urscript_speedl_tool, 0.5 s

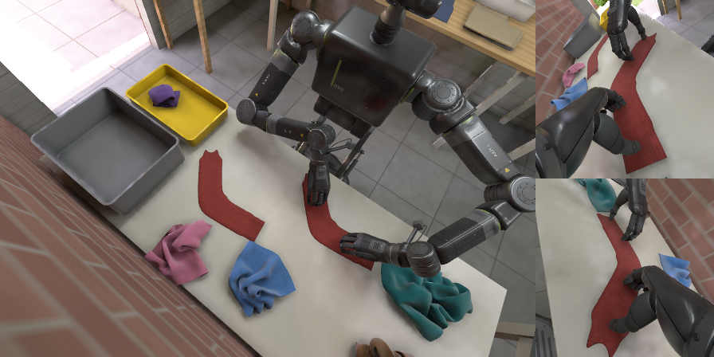R 244 865 361, 0 100 -1, 9 -1 -100, 75, tips 15 2 124, 21 91 126, 4 92 125, -13 92 122, -28 93 108. L 366 864 160, -2 100 1, 88 2 -47, 75, tips 15 -2 124, 21 -92 125, 4 -92 125, -12 -93 122, -27 -90 109. Base. Camera 892, 6 90 42, 100 -7 0

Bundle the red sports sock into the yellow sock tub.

speedl(in_tool([0.001, -0.002, 0.022, 0.00, 0.00, 0.00]), a=5) # right
rq_move(56) # right
set_thumb([0.000, 0.000, 0.000]) # right
set_index([0.000, 0.000, 0.000]) # right
set_middle([0.000, 0.000, 0.000]) # right
set_ring([0.000, 0.000, 0.000]) # right
set_little([0.002, 0.000, 0.000]) # right
speedl(in_tool([-0.001, -0.001, 0.022, 0.00, 0.00, 0.00]), a=5) # left
rq_move(56) # left
set_thumb([0.000, 0.000, 0.000]) # left
set_index([0.000, 0.000, 0.000]) # left
set_middle([0.000, 0.000, 0.000]) # left
set_ring([0.000, 0.000, 0.000]) # left
set_little([0.000, 0.000, 0.000]) # left
set_base([0.000, 0.000, 0.000])
